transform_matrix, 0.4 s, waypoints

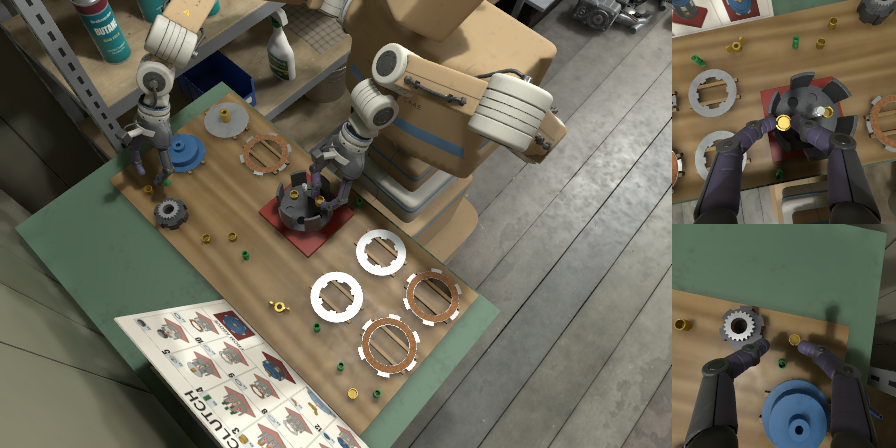R 630 -262 84, 48 11 -87, 21 -98 0, 33, tips 0 -25 146, 0 24 147. L 415 57 131, 50 -5 -86, -12 -99 -1, 14, tips 0 15 146, 0 -15 147. Base. Camera 731 404 970, -32 -30 -90, -72 70 2
right matrix: 0.852 0.210 0.480 0.630 0.181 -0.978 0.105 -0.262 0.491 -0.003 -0.871 0.084; gripper: 0.033; thumb: 0.000 -0.025 0.146; index: 0.000 0.024 0.147
left matrix: 0.855 -0.124 0.503 0.415 -0.113 -0.992 -0.051 0.057 0.505 -0.013 -0.863 0.131; gripper: 0.014; thumb: 0.000 0.015 0.146; index: 0.000 -0.015 0.147
base: 0.000 0.000 0.000

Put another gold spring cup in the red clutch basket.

right matrix: 0.848 0.208 0.487 0.648 0.180 -0.978 0.104 -0.280 0.498 0.000 -0.867 0.062
left matrix: 0.859 -0.124 0.496 0.419 -0.111 -0.992 -0.056 0.053 0.499 -0.007 -0.866 0.080; gripper: 0.000; thumb: 0.000 0.007 0.143; index: 0.000 -0.004 0.142
